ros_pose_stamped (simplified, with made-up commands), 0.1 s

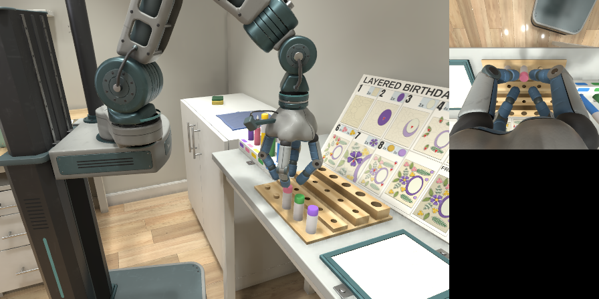R 457 -234 94, 0 0 -100, 52 85 0, 33, tips 0 -26 157, 27 0 158, 0 26 157, -26 0 157. Base. Camera 255 -813 406, 9 92 -38, 99 -11 -3
pose: {position: {x: 0.4570, y: -0.2343, z: 0.0936}, orientation: {x: 0.269, y: 0.963, z: 0.000, w: 0.000}}
gripper: {position: 0.0334}
thumb: {thumb_x: 0.0000, thumb_y: -0.0262, thumb_z: 0.1571}
index: {index_x: 0.0267, index_y: 0.0000, index_z: 0.1575}
middle: {middle_x: 0.0000, middle_y: 0.0262, middle_z: 0.1573}
ring: {ring_x: -0.0263, ring_y: 0.0000, ring_z: 0.1575}
base: {forward: 0.0000, left: 0.0000, turn_left: 0.000}

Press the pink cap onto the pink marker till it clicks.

pose: {position: {x: 0.4562, y: -0.2351, z: 0.0764}, orientation: {x: 0.270, y: 0.963, z: 0.000, w: 0.000}}
gripper: {position: 0.0252}
thumb: {thumb_x: 0.0000, thumb_y: -0.0222, thumb_z: 0.1571}
index: {index_x: 0.0217, index_y: 0.0000, index_z: 0.1575}
middle: {middle_x: 0.0000, middle_y: 0.0212, middle_z: 0.1573}
ring: {ring_x: -0.0213, ring_y: 0.0000, ring_z: 0.1575}
base: {forward: 0.0001, left: 0.0001, turn_left: 0.000}
